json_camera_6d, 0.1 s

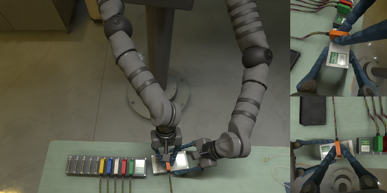R 83 245 790, 9 77 63, -99 13 -2, 12. L 126 258 833, -65 41 64, -13 -89 44, 69. Camera 892, -4 -44 -90
{"right": {"position": [0.083, 0.245, 0.790], "rotation": [0.094, 0.625, -0.775, -0.991, 0.130, -0.015], "gripper": 0.012}, "left": {"position": [0.126, 0.258, 0.833], "rotation": [-0.750, -0.206, -0.628, -0.127, -0.888, 0.443], "gripper": 0.069}}

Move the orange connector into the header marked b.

{"right": {"position": [0.083, 0.244, 0.791], "rotation": [0.088, 0.582, -0.808, -0.991, 0.130, -0.015], "gripper": 0.000}, "left": {"position": [0.127, 0.263, 0.850], "rotation": [-0.764, -0.203, -0.612, -0.119, -0.889, 0.442], "gripper": 0.059}}
